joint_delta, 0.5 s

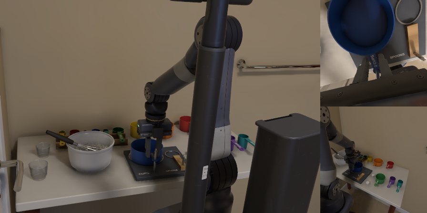R joints -2 11 116 0 54 16, 350 13 914, -1 0 -100, -23 -97 0, 24. Torso joints 445. Base. Camera -577 593 1491, 79 -51 -35, -52 -85 7

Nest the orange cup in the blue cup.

R503488488499524497510
